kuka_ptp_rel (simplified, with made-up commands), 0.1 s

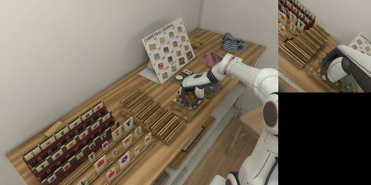R joints 50 -5 118 23 61 -95, 443 -271 883, -1 0 -100, 99 12 -1, 20, tips 21 45 177, 33 86 178, 9 87 178, -14 57 94, -30 56 85. Torso joints 326. Base. Camera 92 474 1634, 52 -56 -65, -75 -66 -3

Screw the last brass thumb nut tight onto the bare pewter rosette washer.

PTP_REL {A1 -0.01, A2 0.02, A3 0.06, A4 0.07, A5 -0.08, A6 -0.04}
GRIP(20.3)
SET_index({index_x 0.9, index_y 0.2, index_z -0.3})
